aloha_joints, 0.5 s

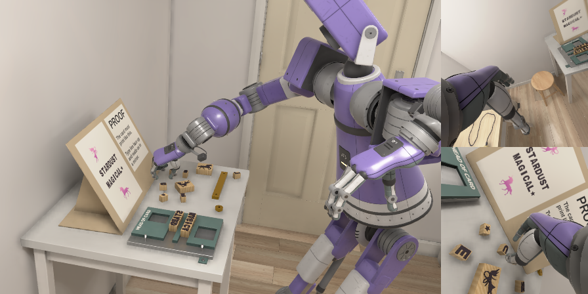R joints 39 61 -41 109 17 -69 46, 464 -376 55, -4 -36 -93, 99 -10 0, 20, tips 15 22 124, 15 71 125, 6 44 74, -10 40 66. L joints 109 122 -61 141 105 -71 13, 269 359 363, 0 0 -100, -98 17 0, 96, tips 15 12 123, 21 -106 124, 4 -106 125, -13 -107 122. Torso joints 477. Base. Camera 746 893 747, -32 -86 -40, -94 32 8
[1.897, 2.123, -1.061, 2.456, 1.827, -1.231, 0.223, 1.00, 0.015, 0.012, 0.123, 0.021, -0.106, 0.124, 0.004, -0.106, 0.125, -0.013, -0.107, 0.122, 0.686, 1.073, -0.722, 1.909, 0.291, -1.212, 0.797, 0.21, 0.015, 0.022, 0.124, 0.015, 0.071, 0.125, 0.006, 0.044, 0.074, -0.010, 0.040, 0.066, 0.477, 0.000, 0.000, 0.000]

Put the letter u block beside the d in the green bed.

[1.897, 2.123, -1.061, 2.456, 1.827, -1.231, 0.223, 1.00, 0.015, 0.012, 0.123, 0.021, -0.106, 0.124, 0.004, -0.106, 0.125, -0.013, -0.107, 0.122, 0.680, 1.047, -0.725, 1.874, 0.262, -1.229, 0.818, 0.21, 0.015, 0.022, 0.124, 0.015, 0.071, 0.125, 0.006, 0.044, 0.075, -0.010, 0.040, 0.066, 0.477, 0.000, 0.000, 0.000]
